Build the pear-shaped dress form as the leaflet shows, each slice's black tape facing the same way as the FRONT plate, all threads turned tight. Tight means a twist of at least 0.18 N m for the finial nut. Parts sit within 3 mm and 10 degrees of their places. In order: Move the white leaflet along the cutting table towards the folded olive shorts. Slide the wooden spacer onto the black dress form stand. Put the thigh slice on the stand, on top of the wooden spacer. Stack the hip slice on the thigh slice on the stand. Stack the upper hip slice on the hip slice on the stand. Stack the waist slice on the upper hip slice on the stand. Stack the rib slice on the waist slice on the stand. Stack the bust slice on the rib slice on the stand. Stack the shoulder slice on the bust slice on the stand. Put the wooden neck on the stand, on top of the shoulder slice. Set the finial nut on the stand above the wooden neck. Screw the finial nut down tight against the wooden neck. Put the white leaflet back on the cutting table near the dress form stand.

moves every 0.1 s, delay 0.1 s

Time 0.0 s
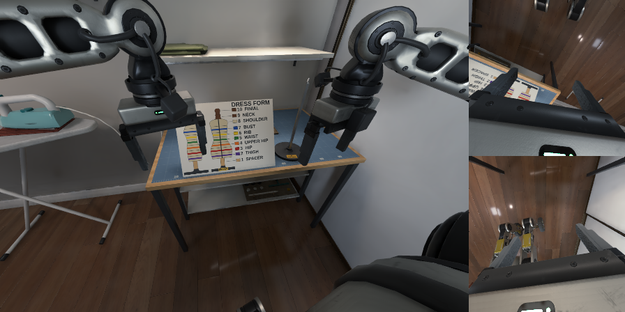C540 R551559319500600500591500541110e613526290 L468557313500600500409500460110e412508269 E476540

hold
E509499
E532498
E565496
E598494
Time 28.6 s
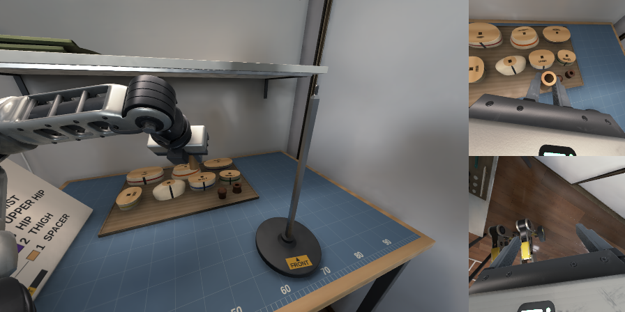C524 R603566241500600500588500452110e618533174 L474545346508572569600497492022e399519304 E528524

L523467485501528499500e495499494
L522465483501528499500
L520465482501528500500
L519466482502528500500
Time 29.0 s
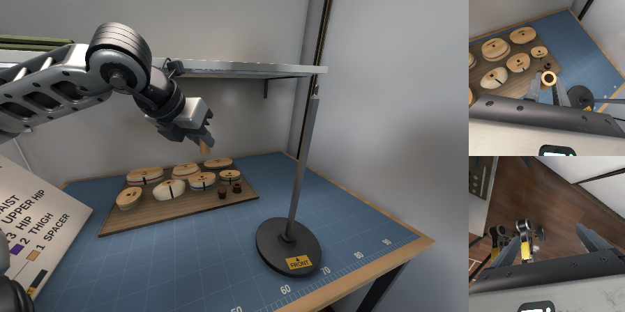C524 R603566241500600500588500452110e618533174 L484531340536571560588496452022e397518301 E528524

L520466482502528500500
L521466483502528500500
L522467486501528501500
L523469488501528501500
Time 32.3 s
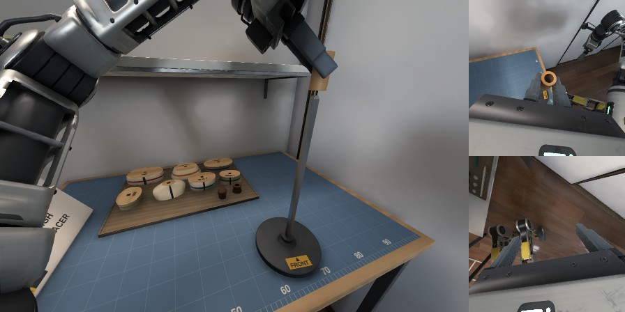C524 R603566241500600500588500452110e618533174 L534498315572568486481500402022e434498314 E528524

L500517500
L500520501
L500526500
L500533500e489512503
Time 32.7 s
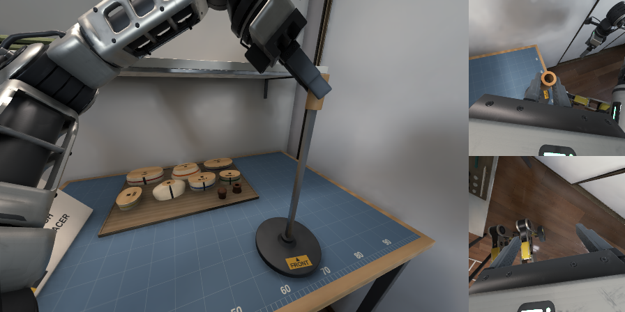C524 R603566241500600500588500452110e618533174 L534505315572568486481500402022e431501316 E528524

L500541500e487514503
L500548500e488517505
L500552500e489520506
L500553500e490519505
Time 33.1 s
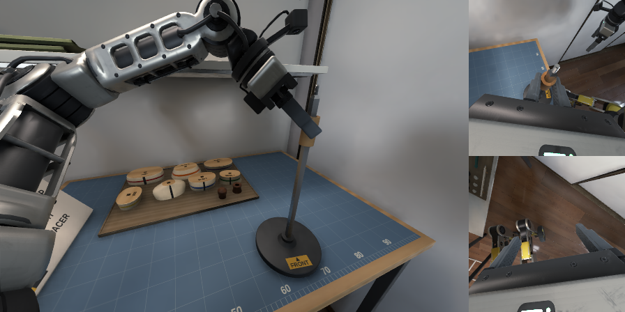C524 R603565241500600500588500452110e618533174 L534522315572568486481500402022e426507317 E528524

L500554500e492519505
L500554499e494519505
L500554500e496518505
L500553500e498517505
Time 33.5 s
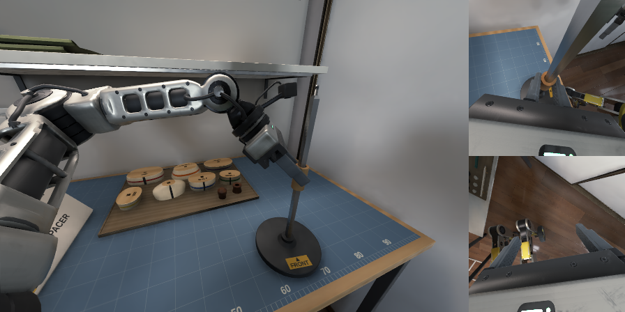C524 R603565241500600500588500452110e618533174 L534548315572568486481500402022e422517320 E528524

L500550500e500516505
L500545500e501515505
L500537500e502511504
L500530499
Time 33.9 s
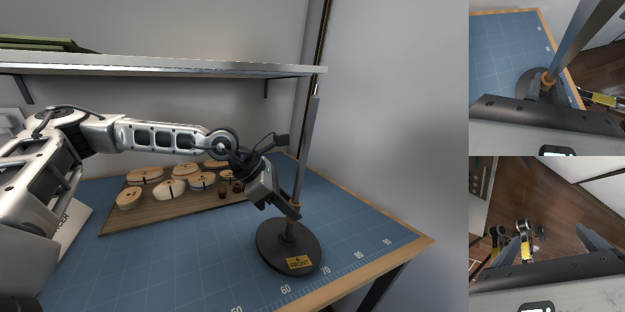C524 R603565241500600500588500452110e618533174 L534566315572568486481500402022e422523322 E528524

L500522500
L500515500500501500521
L500508500
hold
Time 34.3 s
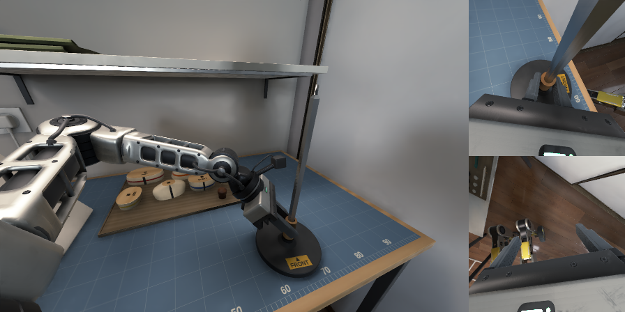C524 R603565241500600500588500452110e618533174 L534577314572568485480500402043e423526323 E528524

hold
hold
hold
L492493502
L484485503
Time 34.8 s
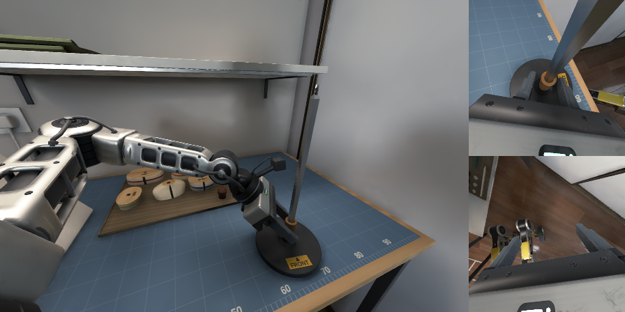C524 R603565241500600500588500452110e618533174 L533577315571568486480500402043e423526323 E528524

L478478504
L475476507500499500500
L475481522500495500500
L477489537499490501540
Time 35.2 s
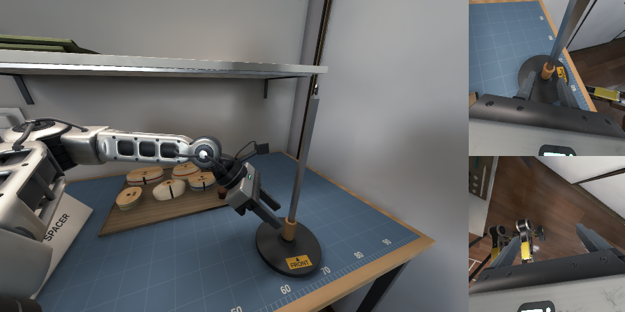C524 R603565241500600500588500452110e618533174 L524568318572568487482500402043e414527318 E528524

L480495548498485501540
L482497553499483501540e492499494
L482500555499483501535
L482501555500484501500
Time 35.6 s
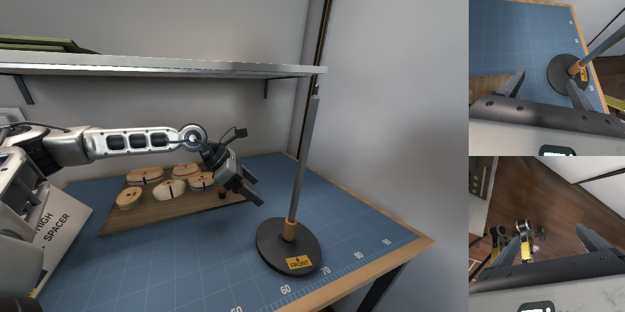C524 R603566241500600500588500452110e618533174 L515566339572569501503498400098e408528314 E528524

L482503555500485501500
L483502555501487501500
L482501554501490501500
L480499553501492501500
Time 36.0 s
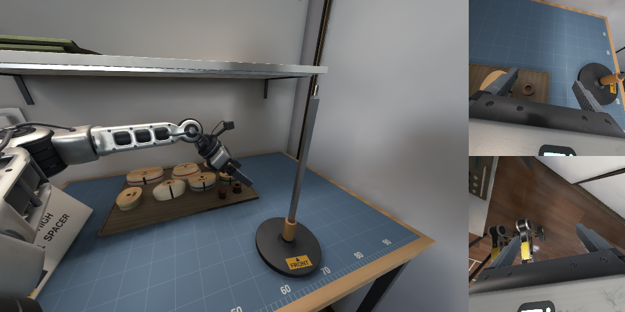C524 R603566241500600500588500452110e618533174 L508567362570570516524499403109e408529315 E528524

L478496551501495500500
L477495550501496500500e512497507
L476494549
L475492548501498500500
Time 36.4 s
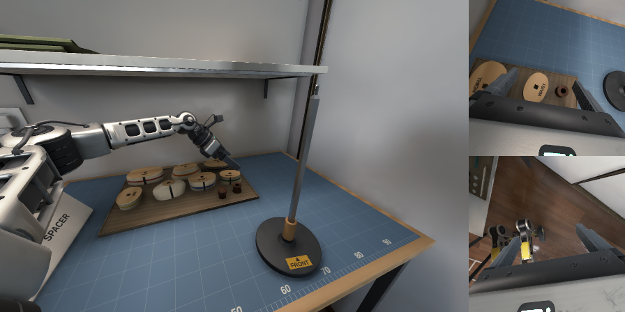C524 R603565241500600500588500452110e618533174 L497564387568570521531499405109e414529319 E528524

L474495546
L475499544501498500500
L479505538
L484511530
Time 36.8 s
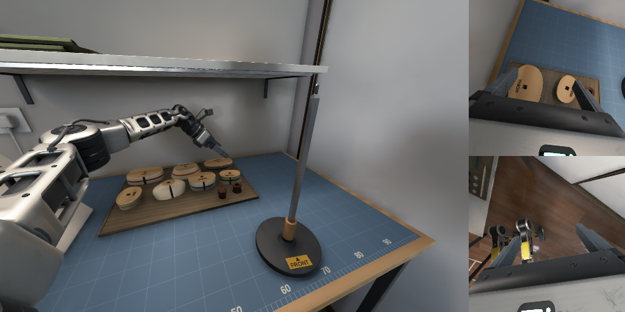C524 R603565241500600500588500452110e618533174 L488563403568570523532500405109e422530323 E528524

L490516519
L494517510
L497510504500499500500
hold
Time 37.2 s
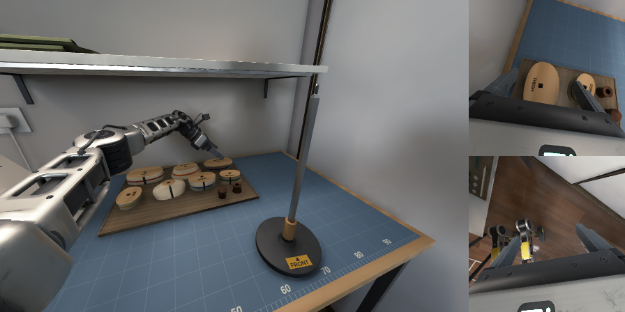C524 R603565241500600500588500452110e618533174 L484569410568570523532500405109e432534327 E528524

L500500500
hold
hold
hold
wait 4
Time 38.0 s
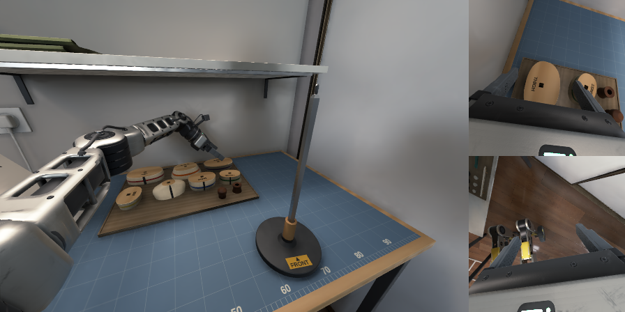C524 R603565241500600500588500452110e618533174 L484570410568570524533500406109e432534327 E528524

L500510500
L500521501
L500528501
L501528501
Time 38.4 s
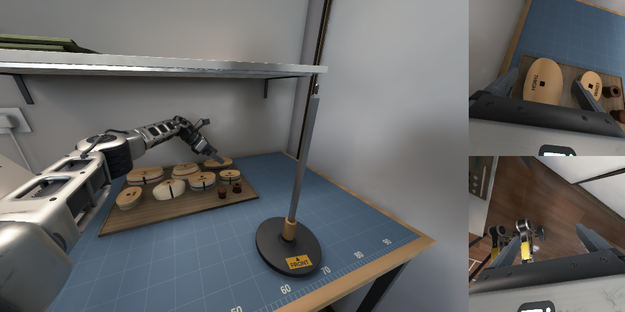C524 R603565241500600500588500452110e618533174 L484575410568570523533500406109e431536327 E528524

L501524501
L500517501
L500508500
hold
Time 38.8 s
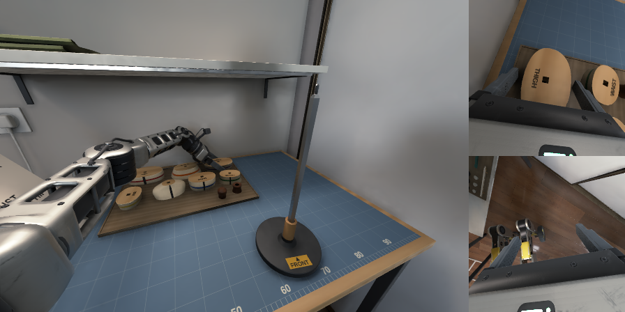C524 R603565241500600500588500452110e618533174 L484584411568570524533500406109e432541327 E528524

hold
L500500500500501500460
L500500500500501500460
L500501500500500500460
L500501500500500500490
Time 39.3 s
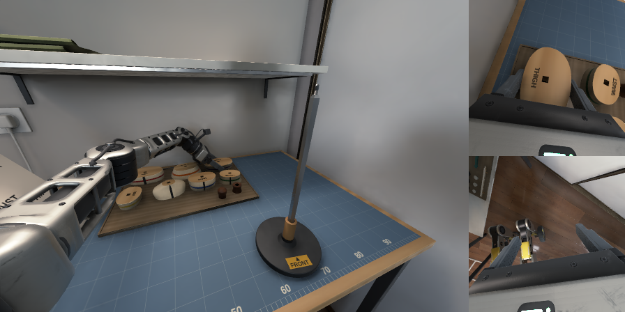C524 R603565241500600500588500452110e618533174 L484584411568569523532500405084e433541328 E528524

L500500500500500500490
L500500500500500500490
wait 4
L500493500
L500484500
